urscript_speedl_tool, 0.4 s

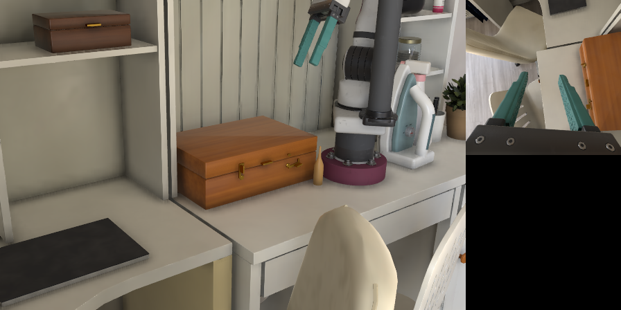R 152 218 1146, -37 85 -38, -40 22 89, 50. Camera 564, 1 35 94, 100 -2 0

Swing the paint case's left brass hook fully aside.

speedl(in_tool([0.064, 0.127, 0.149, -0.62, 0.28, 0.64]), a=5)
rq_move(222)
